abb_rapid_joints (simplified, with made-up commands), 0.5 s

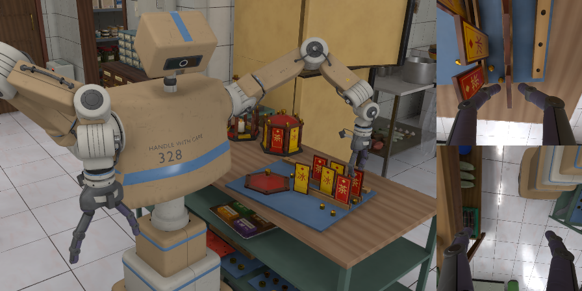R joints -8 138 21 129 -60 38 63, 289 -372 243, 0 0 -100, 0 100 0, 126, tips 0 -74 146, 0 74 147. L joints -31 132 -12 89 -37 35 28, 332 589 119, 0 0 -100, -4 100 0, 30, tips 0 24 146, 0 -23 147. Torso joints 430. Base. Camera 1016 -723 790, -68 63 -38, 68 74 1
T_ROB_R: MoveAbsJ [-8.1,137.8,21.4,128.6,-59.6,37.8,63.2], v10, fine, tool0;
T_ROB_R: g_MoveTo 126.1;
T_ROB_R: Set_thumb [0.0,-74.4,146.1];
T_ROB_R: Set_index [0.0,73.6,146.7];
T_ROB_L: MoveAbsJ [-30.6,132.2,-12.5,89.2,-36.6,34.9,27.9], v10, fine, tool0;
T_ROB_L: g_MoveTo 29.7;
T_ROB_L: Set_thumb [0.0,23.6,145.8];
T_ROB_L: Set_index [0.0,-22.7,146.5];
Set_torso [429.7];
Set_base [0.0,0.0,0.0];

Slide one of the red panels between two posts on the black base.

T_ROB_L: g_MoveTo 15.4;
T_ROB_L: Set_thumb [0.0,16.4,145.8];
T_ROB_L: Set_index [0.0,-14.2,146.6];
Set_base [0.3,0.0,0.0];
